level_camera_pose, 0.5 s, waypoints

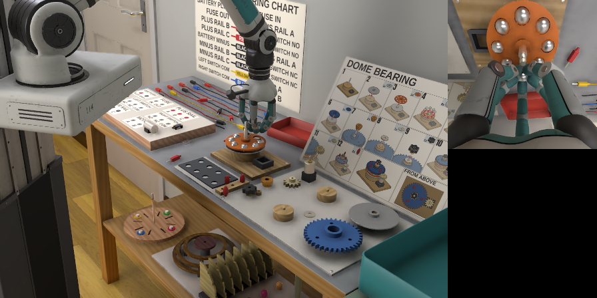R 97 603 1448, -1 100 0, 30 0 95, 16, tips 0 -15 146, 14 -5 147, 10 13 146, -10 13 146, -15 -5 146. Base. Camera 682, 0 42 91, 100 0 0
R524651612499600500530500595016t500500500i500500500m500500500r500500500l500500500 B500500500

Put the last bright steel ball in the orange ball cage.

R524655612500600500531500595017t500499500i501500500m500501500r499500500l499500500
